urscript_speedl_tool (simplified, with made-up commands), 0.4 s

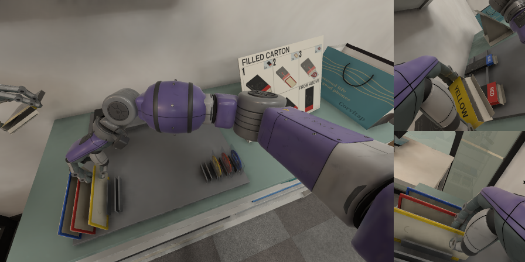R -273 398 185, -9 97 -24, -97 -14 -21, 14, tips 15 33 124, 24 61 125, 6 61 125, -10 40 66. L -486 298 314, 27 94 21, -73 34 -59, 85, tips 15 2 125, 23 -99 126, 7 -97 125, -10 -43 56. Base. Head -19 49. Camera 488, 0 76 65, 100 0 0

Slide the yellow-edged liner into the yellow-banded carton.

right: speedl(in_tool([-0.001, 0.000, 0.005, 0.00, 0.00, 0.00]), a=5)
right: rq_move(229)
right: set_thumb([0.000, 0.007, 0.000])
right: set_index([0.000, -0.007, 0.000])
right: set_middle([0.000, -0.006, 0.000])
right: set_ring([0.000, 0.000, 0.000])
left: speedl(in_tool([0.000, 0.000, 0.000, 0.00, 0.00, 0.00]), a=5)
left: rq_move(70)
left: set_thumb([0.000, 0.000, 0.000])
left: set_index([0.000, 0.000, 0.000])
left: set_middle([0.000, 0.000, 0.000])
left: set_ring([0.000, 0.000, 0.000])
set_base([0.000, 0.000, 0.000])
set_head([0.00, 0.00])
